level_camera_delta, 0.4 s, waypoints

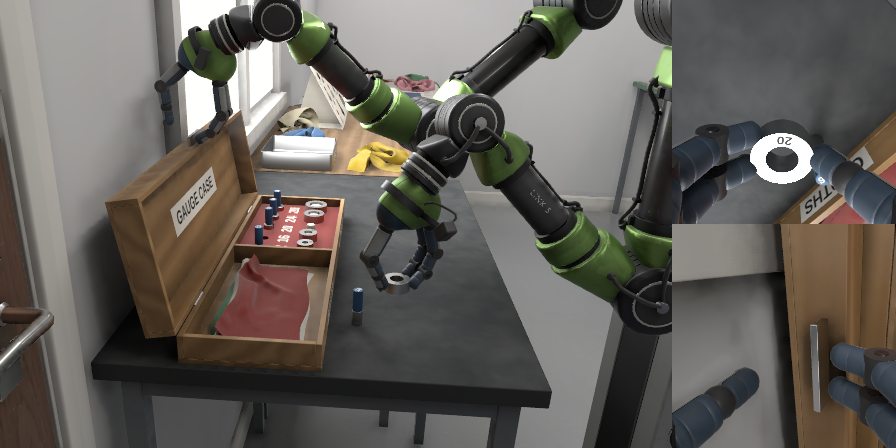R -241 206 954, -40 92 3, 91 40 -5, 43, tips 0 -24 145, 12 36 146, -12 35 147. L 97 373 751, -6 99 12, -89 0 -45, 29, tips 0 24 145, 12 -22 146, -12 -23 147. Base. Camera 464, 1 36 93, 100 -3 0

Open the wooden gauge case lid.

R499502500500500500497t500500500i500502501m500491500 L499500500500500500485t500485495i500513496m500512496 B500500500
